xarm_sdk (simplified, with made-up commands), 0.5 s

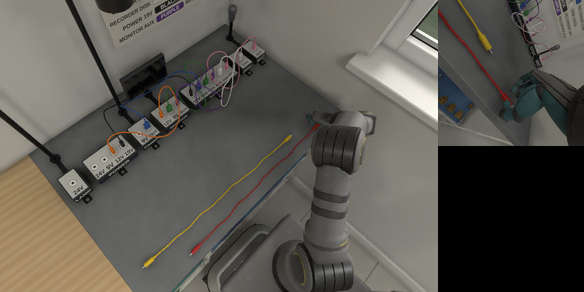R 303 -423 812, 0 -25 -97, 100 1 0, 12, tips 15 22 90, 14 57 91, 6 37 62. Base. Camera 213 205 1655, 29 -34 -90, -70 -72 5
arm.set_servo_cartesian([303.4, -422.9, 812.5, -180.0, 14.5, 90.8])
arm.set_gripper_position(129)
arm.move_thumb(14.5, 22.1, 90.5)
arm.move_index(14.5, 56.8, 91.4)
arm.move_middle(5.6, 37.0, 62.0)
base.move(0.0, 0.0, 0.0)

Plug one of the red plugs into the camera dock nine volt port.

arm.set_servo_cartesian([303.4, -422.8, 799.9, -180.0, 14.3, 90.6])
arm.move_thumb(13.7, 21.7, 90.5)
arm.move_index(14.0, 56.3, 91.2)
arm.move_middle(5.7, 37.0, 61.4)
base.move(0.0, 0.2, 0.0)
